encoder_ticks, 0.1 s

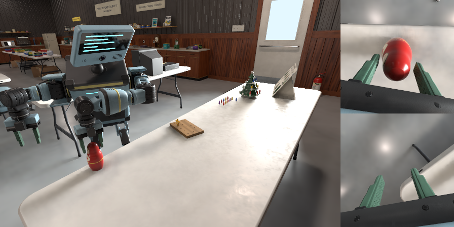R joints 127 66 -80 118 -83 101 -127, 452 -323 165, 0 0 -100, 0 100 0, 53. L joints 126 0 -88 76 -88 92 -87, 519 -67 115, 0 -1 -100, -30 95 -1, 67. Torso joints 303. Base. Camera 1350 38 598, -87 29 -39, 33 94 -3
3492,2795,1139,3385,1103,3196,598,53,3476,2052,1049,2910,1042,3097,1059,67,303,0,0,2048

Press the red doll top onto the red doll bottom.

3492,2795,1139,3385,1103,3196,598,53,3476,2052,1048,2910,1042,3097,1059,76,303,0,0,2048
